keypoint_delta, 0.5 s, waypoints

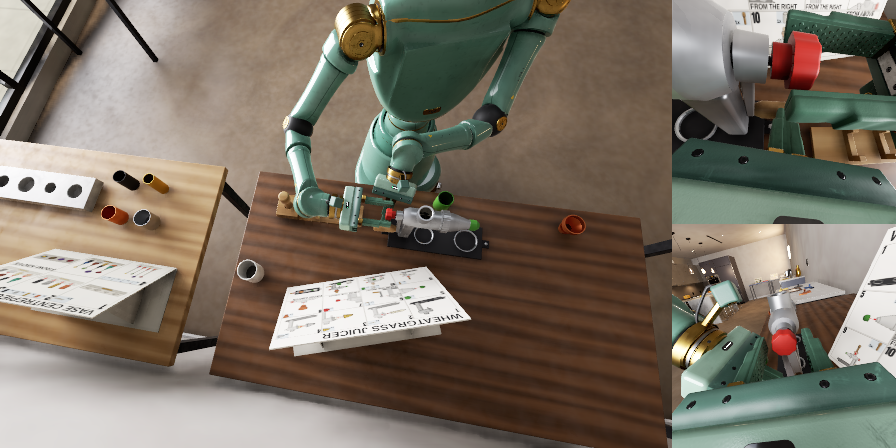R 94 789 264, 99 2 -16, -16 -2 -99, 46. L 95 870 275, -25 65 -72, -94 0 33, 0. Base. Camera 949, -5 96 29, 100 5 0

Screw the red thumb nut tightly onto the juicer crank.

R500501500494554468506444531 L500500500496500501504500499 B500500500
